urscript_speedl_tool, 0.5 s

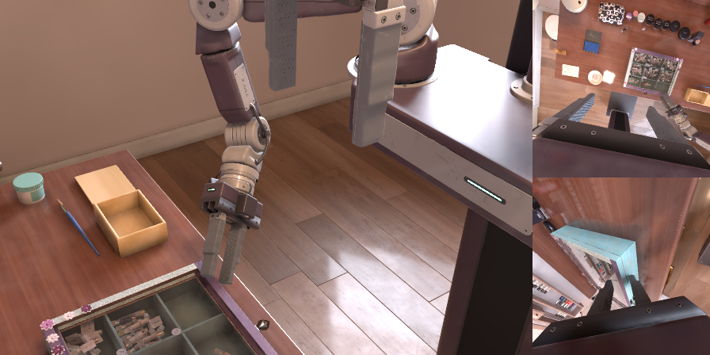R -85 695 775, -19 58 -79, 60 71 37, 35. L 46 224 467, 0 100 0, -53 0 85, 110. Camera 763, 0 54 84, 100 0 0

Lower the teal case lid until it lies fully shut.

speedl(in_tool([-0.008, -0.012, -0.067, 0.01, 0.00, -0.01]), a=5) # right
rq_move(81) # right
speedl(in_tool([0.000, 0.000, 0.000, 0.00, 0.00, 0.00]), a=5) # left
rq_move(0) # left
